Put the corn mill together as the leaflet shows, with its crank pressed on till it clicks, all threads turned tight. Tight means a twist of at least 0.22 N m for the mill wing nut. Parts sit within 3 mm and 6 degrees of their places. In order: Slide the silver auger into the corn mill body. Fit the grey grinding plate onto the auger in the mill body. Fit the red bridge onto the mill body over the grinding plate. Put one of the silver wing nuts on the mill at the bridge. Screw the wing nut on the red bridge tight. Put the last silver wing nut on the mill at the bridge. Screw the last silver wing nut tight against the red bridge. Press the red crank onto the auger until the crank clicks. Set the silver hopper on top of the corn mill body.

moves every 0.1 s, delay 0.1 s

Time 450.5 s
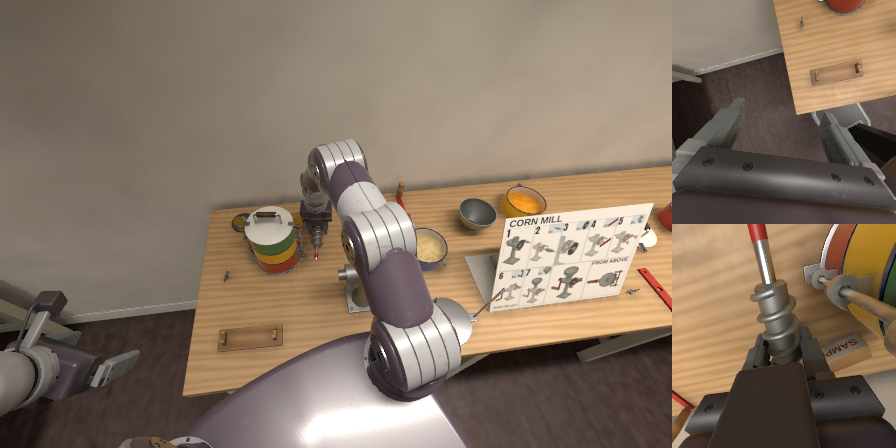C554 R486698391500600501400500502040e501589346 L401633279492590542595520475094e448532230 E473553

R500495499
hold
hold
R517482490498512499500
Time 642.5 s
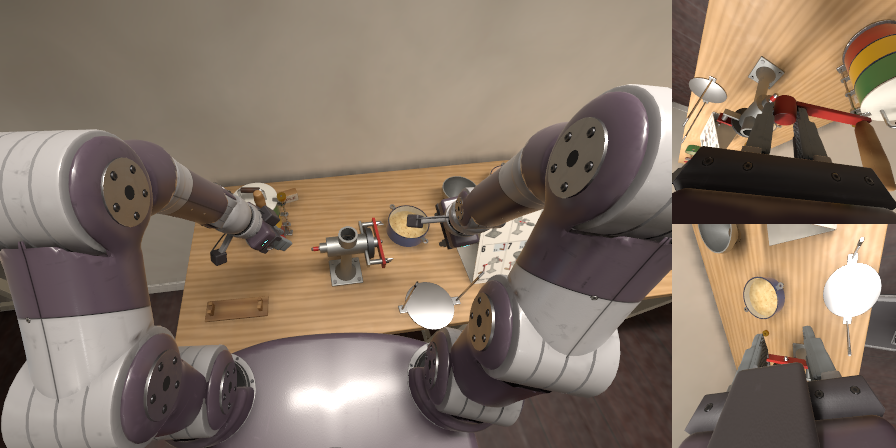C556 R562643341509591541520539410048e550533281 L468650337535590525443499582028e451542285 E497556

B488501522
hold
hold
hold
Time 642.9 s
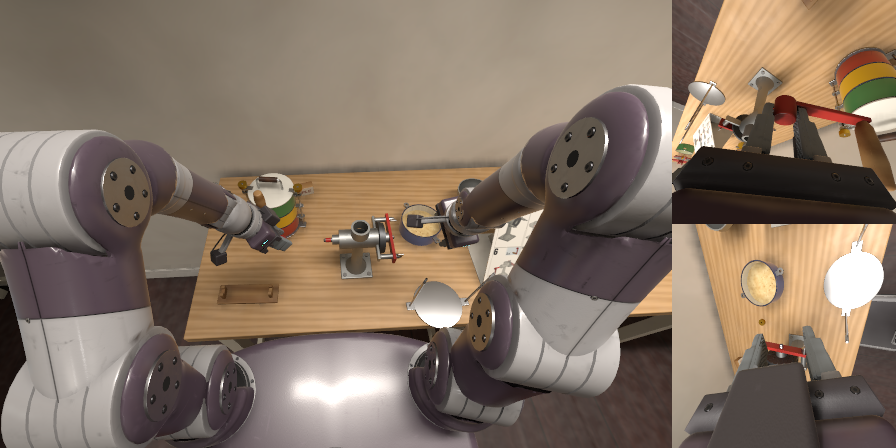C556 R562643341509591541520539410048e549533281 L468650337535590525443499582028e450542283 E497556

hold
hold
hold
hold
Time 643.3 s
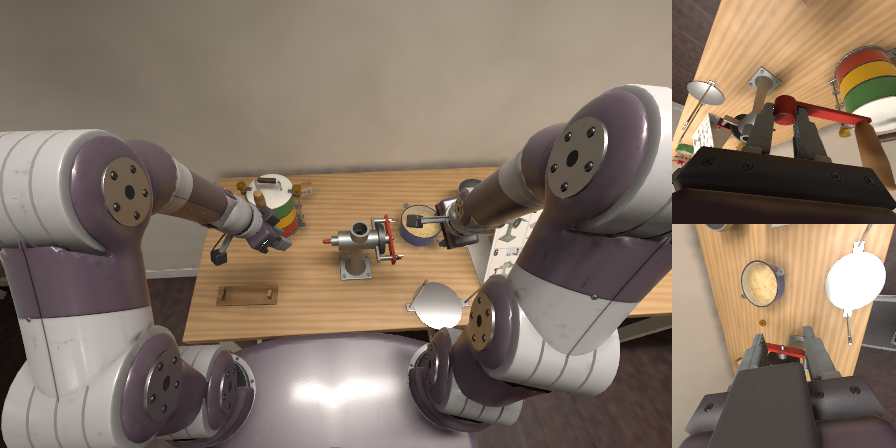C556 R562644340509591541520539410048e549533280 L468650337535590525443500582028e450542282 E497556

hold
hold
hold
Le500503495
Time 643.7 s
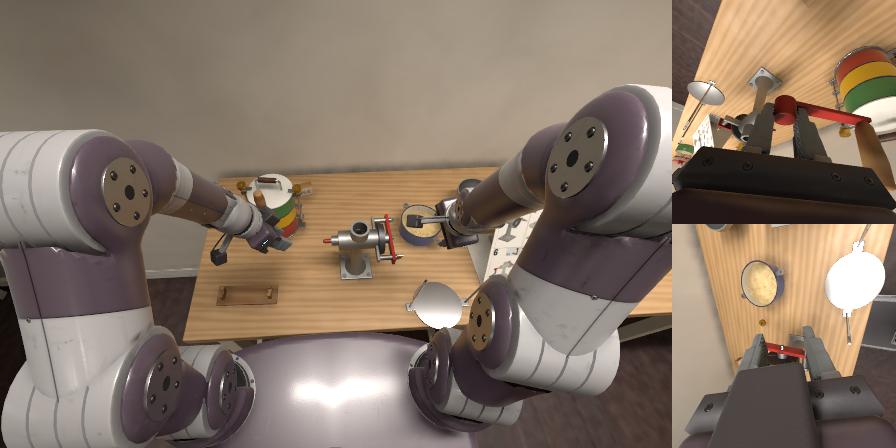C556 R562644340509591541520539410048e549533280 L468650337535590525443500582028e450542282 E497556

Le500506492
Le500507490
L501498502503498504500
L505499513508495514500
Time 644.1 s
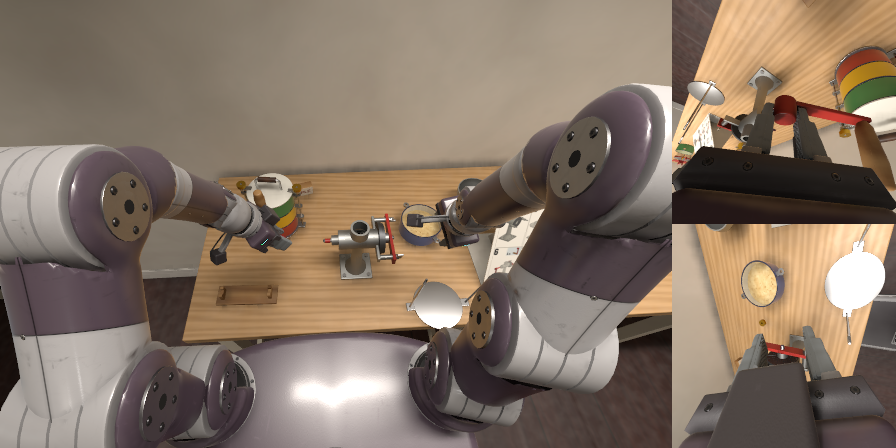C556 R562643340509591541520539410048e549533280 L468649337534591525443499582028e450543280 E497556

L509499521513493519500
L512498521515492511500
L510499517513493502500
L506500513512493500500
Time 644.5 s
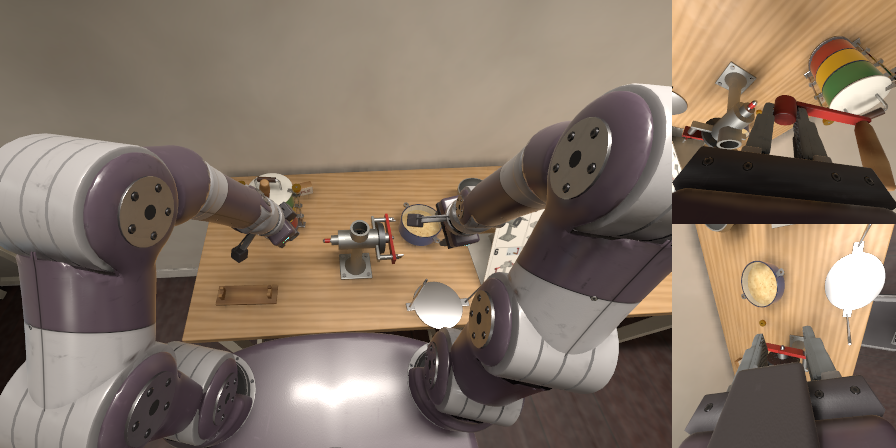C556 R562643340509591541520539410048e548533279 L472650346514588545436474572028e455544278 E497556

Re500500501 L505500511512492499500e503515492
L505501509510493496500e503509500
L506503507508494492500e501507505
L506505506506495489500e500506508
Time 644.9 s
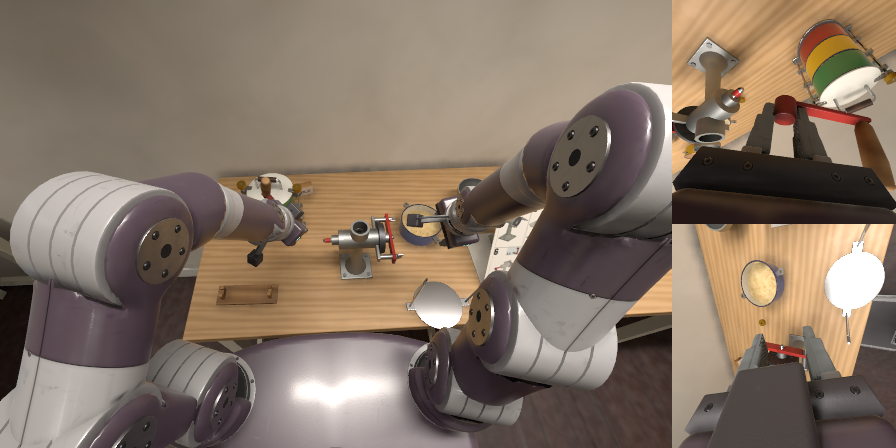C556 R562643341509591541520539410048e549533280 L474651350511582556428467562028e457548277 E497556

L507507505505495488500e500506510
L505507504504495490500e501506512
L503508504504493486500e501504521
L504512504502490477500e499507531
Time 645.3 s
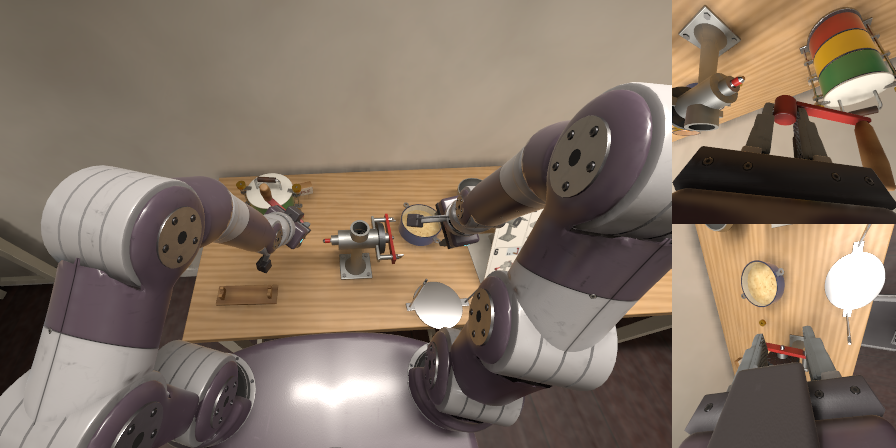C556 R562643340509591541520539410048e549533280 L476655353520574564417478552028e457551284 E497556

L505515502499489471500e494513534
L504514501497489470500
L502512499495490470500
L501511499493491470500
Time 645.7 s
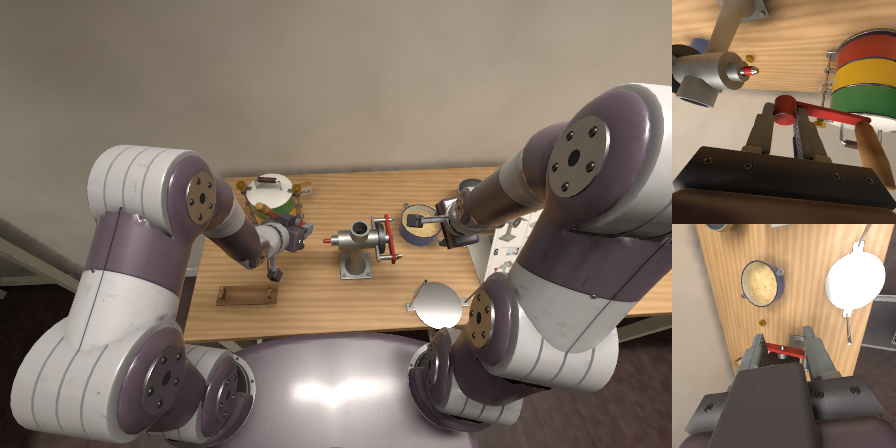C556 R562643340509591541520539410048e549533279 L479661354538565565409513540028e455556294 E497556

L501510498491492470500
L501509498491492471500
L502509499491493471500
L502509499490495470500
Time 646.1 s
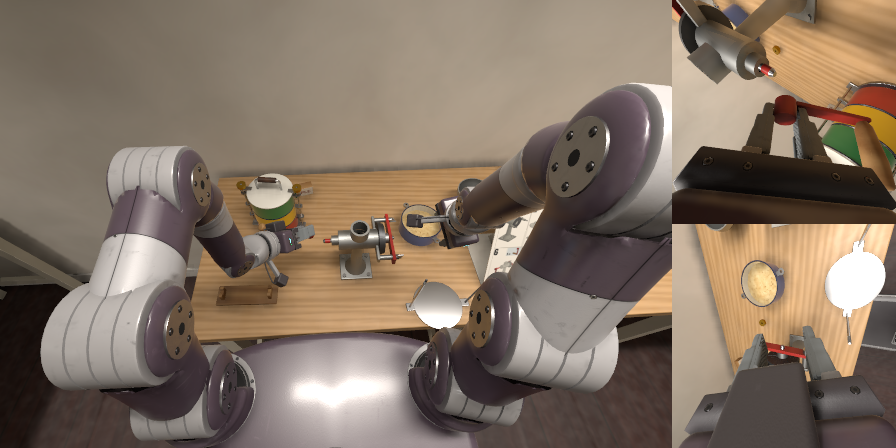C556 R562643340509591541520539410048e549533280 L480666354559551563424561522028e447568308 E497556

L501508498489496470500
L500508498489497471500
L500507498489499471500
L501507498490501472500
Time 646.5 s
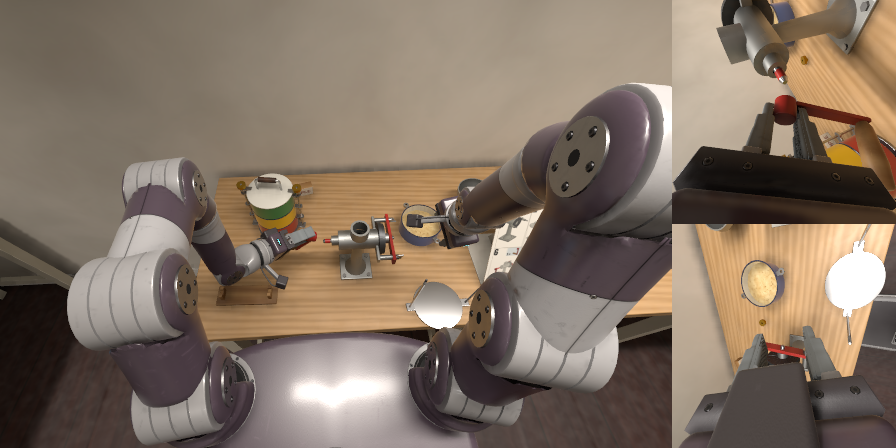C556 R562643340509591541520539410048e549533280 L481669353574533559453588509028e440579314 E497556

L501506497491503475500
L501504498493505480500
L501503497494506483500
L500503497495505484500
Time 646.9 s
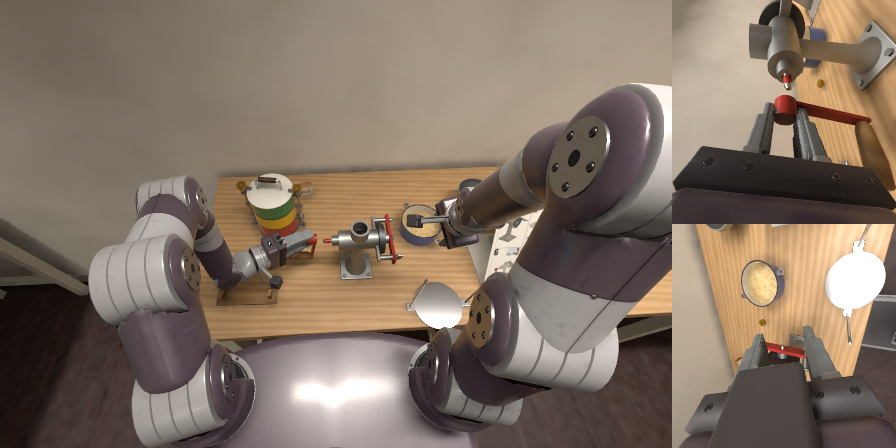C556 R562643340509591541520539410048e549533279 L482671353585512551487599498028e434594320 E497556

L500503497496504488500
hold
hold
hold
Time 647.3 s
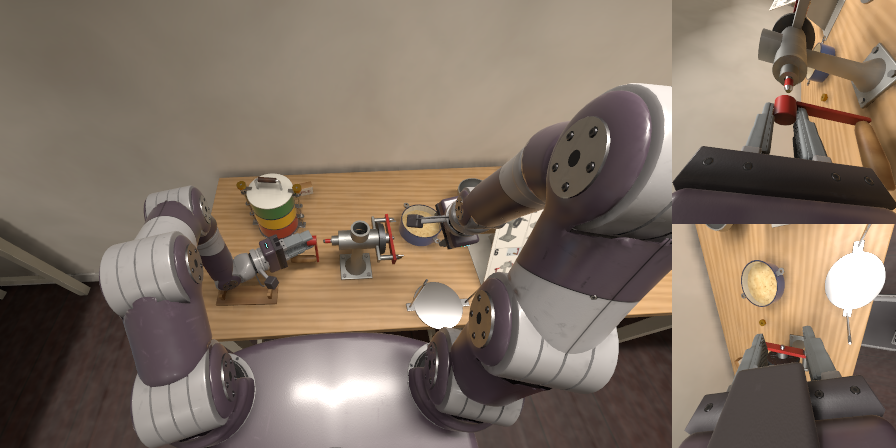C556 R562643340509591541520539410048e549533279 L482672352588503547501600493028e432603322 E497556

L507499498500499500500
L513500497500498500500
L514500498
L510499499
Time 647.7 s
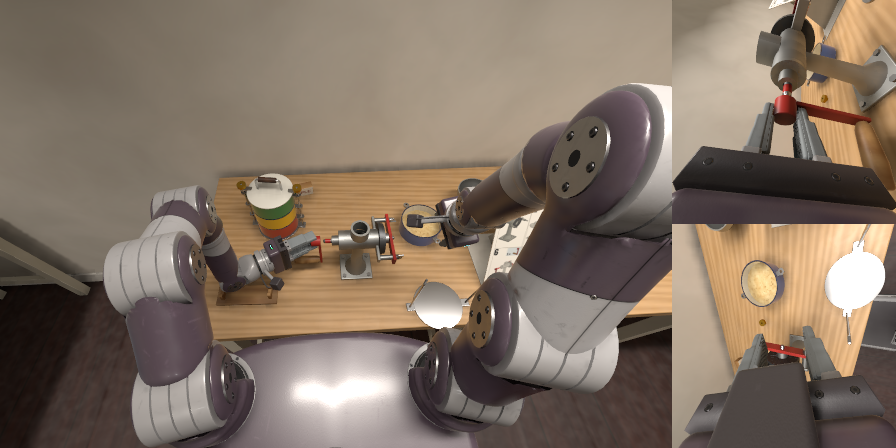C556 R562643340509591541520539410048e549533279 L486673352588503548501600493028e434603322 E497556

L507498499
L506499499
hold
L501499499
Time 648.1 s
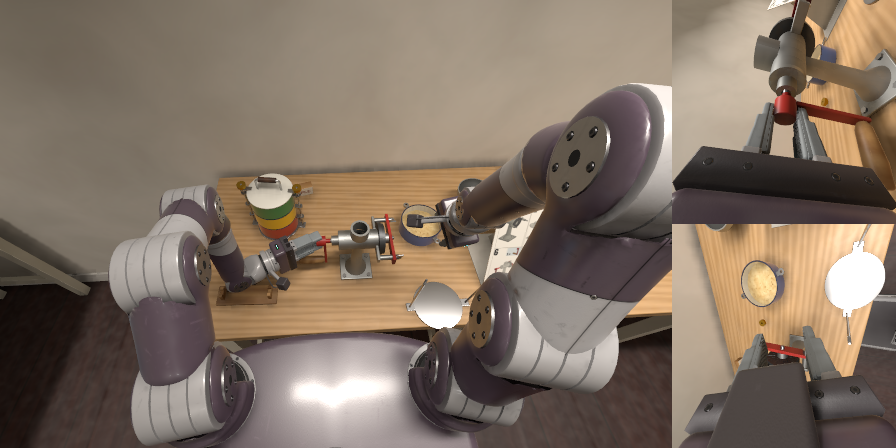C556 R562643340509591541520539410048e549533279 L489673352588503548501600493028e438603323 E497556

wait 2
L504499499
L508499499
L510499499
L509499500
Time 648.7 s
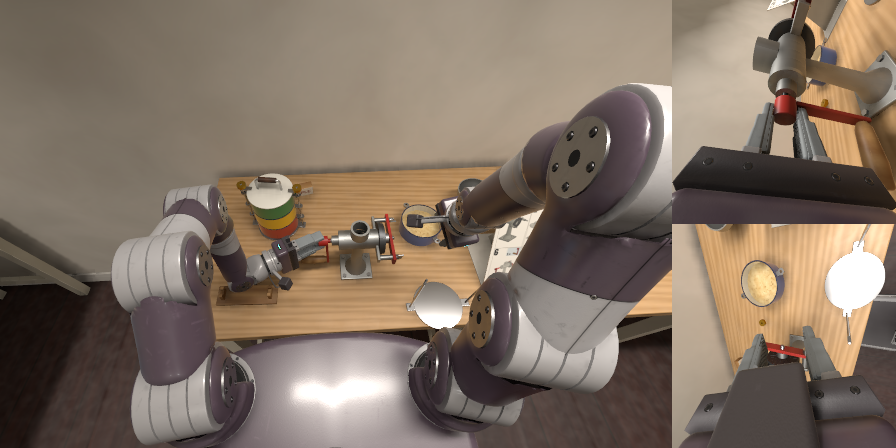C556 R562643340509591541520539410048e549533279 L491673352588503548501600493028e441603323 E497556

L508499500
L508499499
L511499500
L513499500
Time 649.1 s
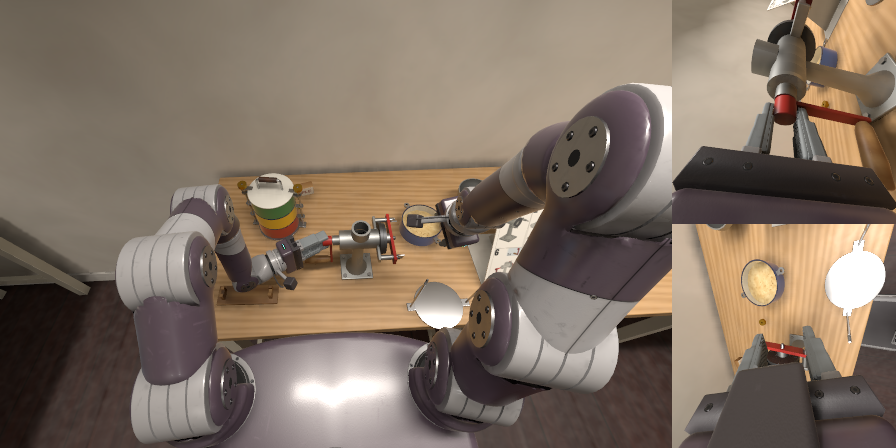C556 R563643340509591541520539410048e550533280 L493673352587503549501600493028e443603324 E497556

L516499500
L517499500
L516499500
hold
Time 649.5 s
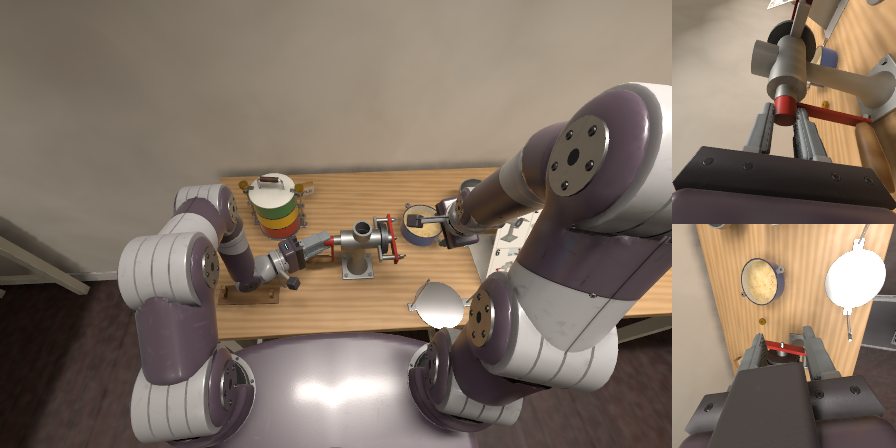C556 R563643340510591541520539410048e552533280 L495673352587503549500600493028e446603324 E497556

hold
hold
L513499500
L510499500
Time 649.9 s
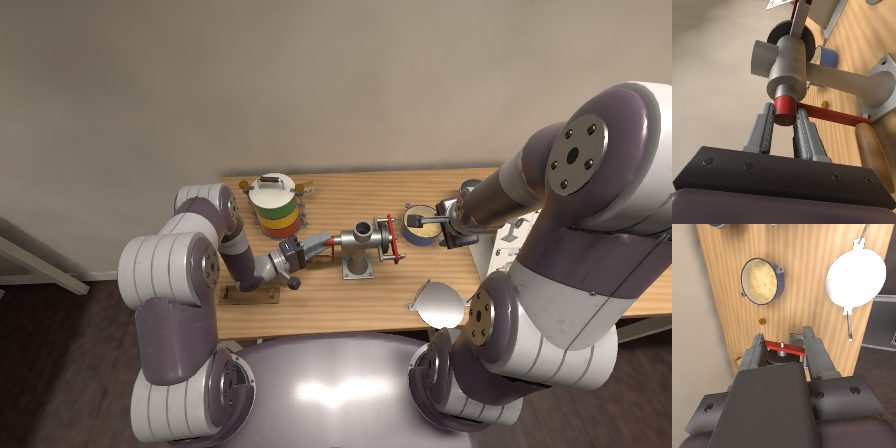C556 R563643340510591541520539410048e552533280 L496673352587503549500600493028e447602324 E497556

L507499500
L503499500
L500499499
L498499499
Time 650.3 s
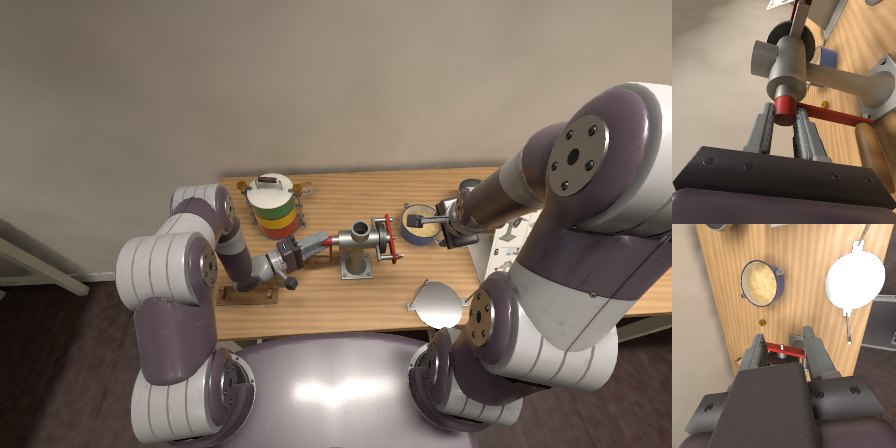C556 R562643340509591541520539410048e549533280 L493673352587503549500600493028e443602324 E497556

L497499499
hold
hold
hold
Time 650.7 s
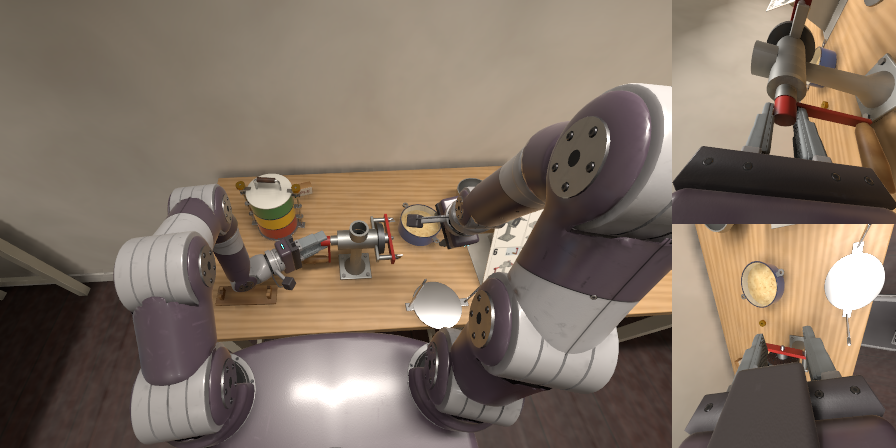C556 R562643340509591541520539410048e549533280 L492673352588503548500600493028e441603324 E497556

hold
hold
L498499499500499499521
hold
hold
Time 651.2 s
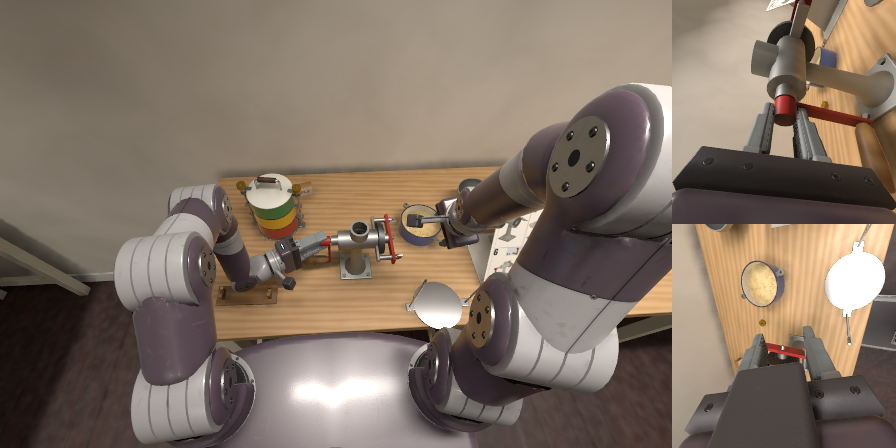C556 R562643340509591541520539410048e549533280 L492673352587503549500600493036e441603323 E497556

hold
R503506509498494498500 L491499494
R507517527495484494500 L476498484500500501500
R509526540493477491500 L467497482497498503500
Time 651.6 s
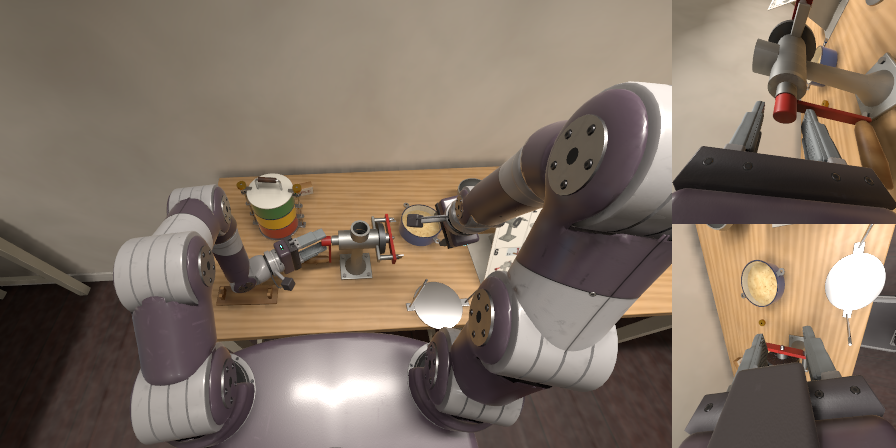C556 R563644342509591540523537410048e549533282 L490673351587503549501600493049e439603323 E497556

R510528545493475489500 L468497485493494507500
R511527546495474489494 L473495491488490512500
R512526545497474489500 L478494494484487517500
R513527545498474489488 L479492495483485522500
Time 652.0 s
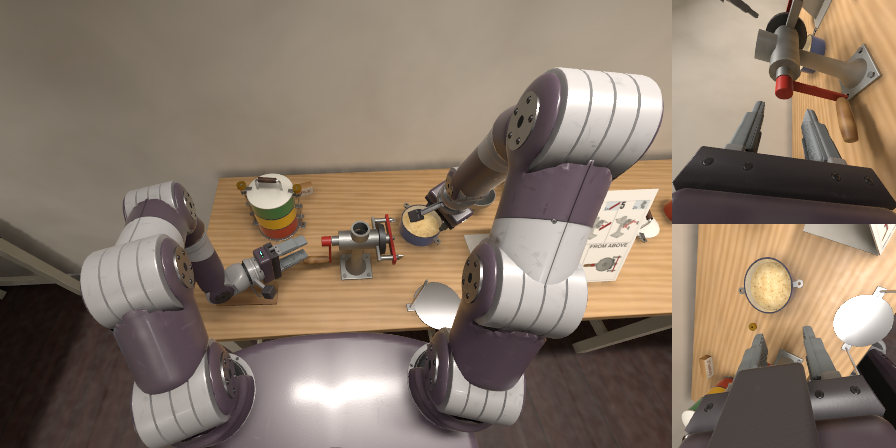C557 R567656360510594534558522421042e554544303 L478671345582516555492598483049e429594317 E497556

R514527546498475488500 L479491495483486524500
R513526547499475488500 L477490495484486525500
R512525548500475487500 L474489495485485525500
R511525546501476487500 L471487493485483524500
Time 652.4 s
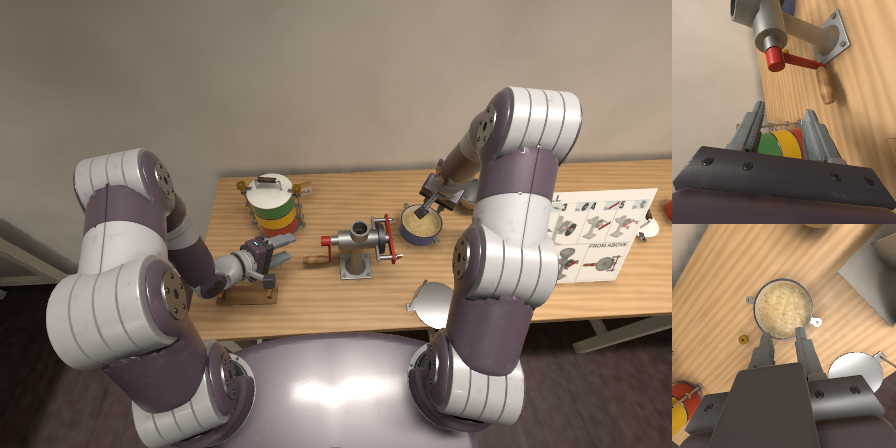C556 R572668380513593533585507448030e556558321 L468668344557554562467584456049e434568308 E497556

R511523543502478487500 L469485492484481522500
R508515532502484490500 L469483490484478518500
R504505515 L469482490484476512500
L471482489484473506500
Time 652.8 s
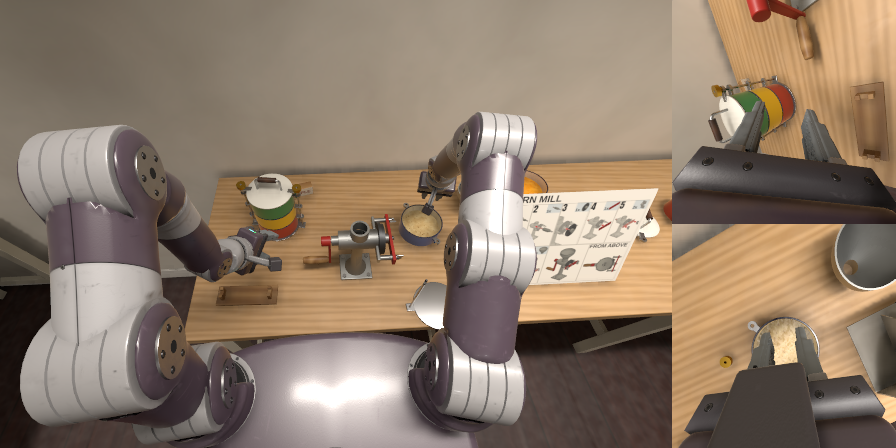C557 R576678397518591538597492476030e557573330 L455663341519580557461559430049e446549292 E497556

L473483490484471502500
L474483490486471498500e501488482
L475480490490473494500e496487485
Re500500501 L469477491496476495500e494486484
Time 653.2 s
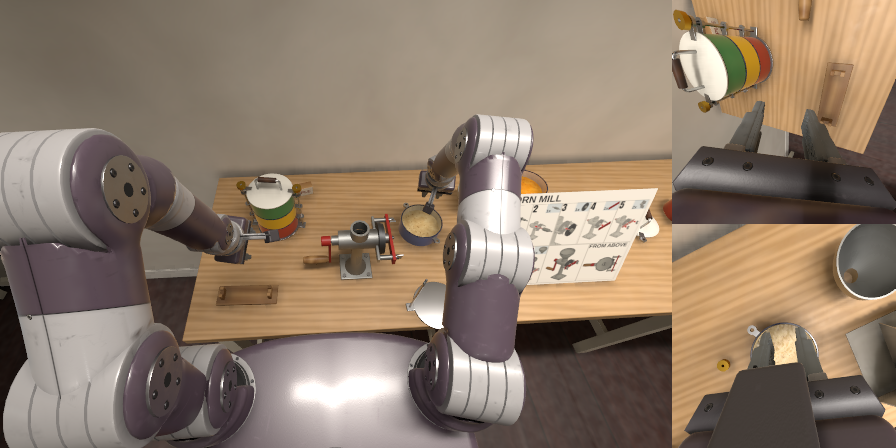C556 R577679398518590539597491477030e557574331 L444656337497591541491540409049e448542282 E497556

Re500501499 L462473491502481498500e494487477
L464475491504486501500
L473481492504491501500
L483488495503494501500
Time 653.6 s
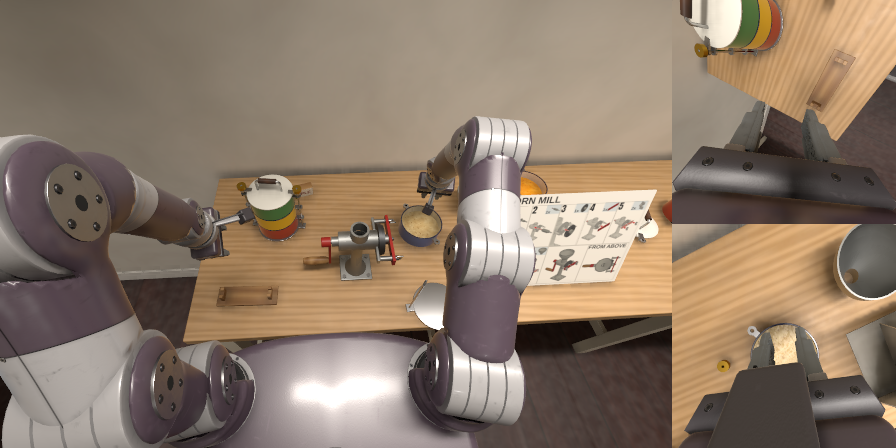C556 R577679398518590539597491477030e557575331 L431647334490592539519540410049e447537273 E497556

hold
hold
hold
hold
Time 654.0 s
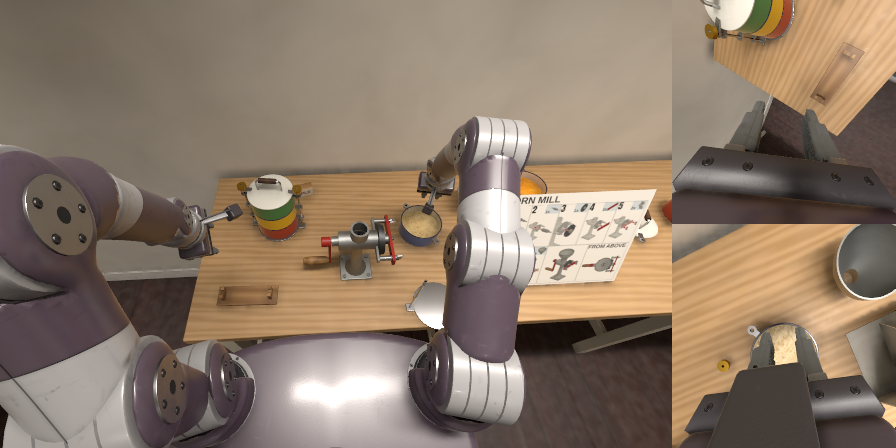C556 R577679399518590539597491477030e557575331 L427644333487591540523542412049e447536270 E497556

hold
hold
R499499498 L499499498
hold
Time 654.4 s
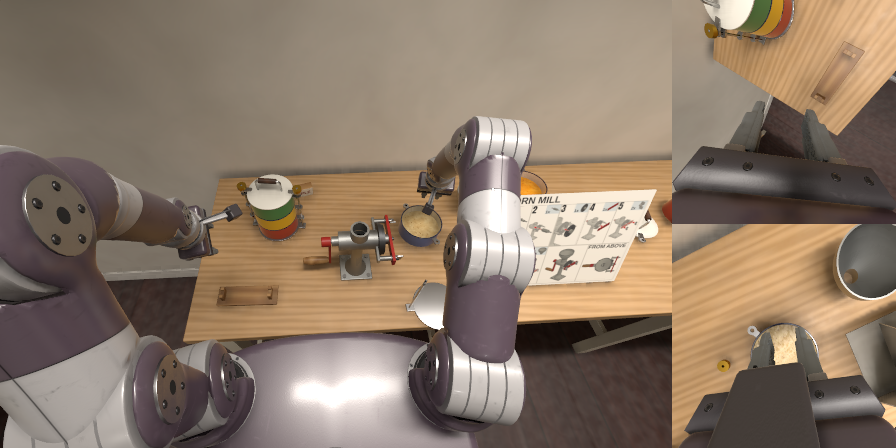C556 R577679398518590539597491477030e557575331 L427644333487591540523542412049e447536270 E497556

hold
hold
B501496500
B506485501
B511470502
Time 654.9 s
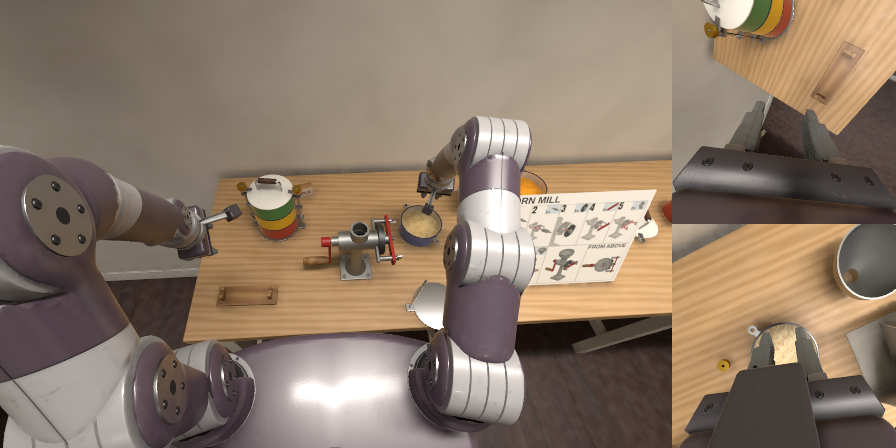C556 R577679398518590539597491477030e558575331 L427644333487591540523542412049e447536270 E497556

B516457502
R508503502 B518451502
B517453502
B514461502
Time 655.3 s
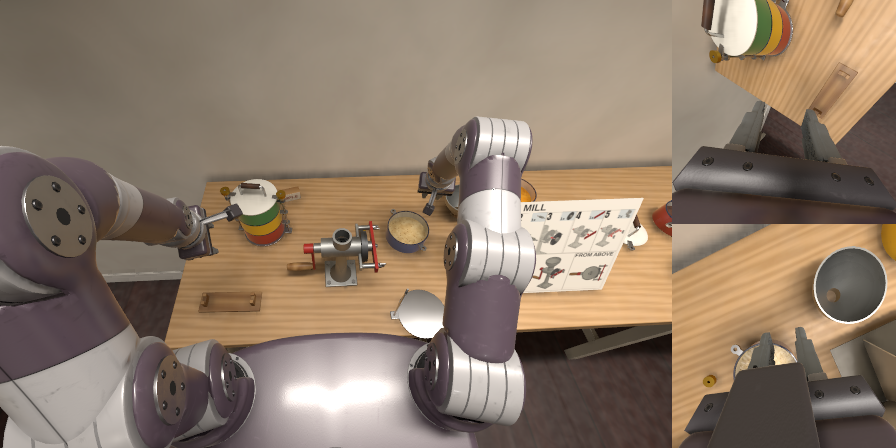C556 R578679398518590539597491477030e558575332 L427644333487591540523542412049e448536270 E497556

L494500496500500500500 B509476501
B504491501
hold
hold
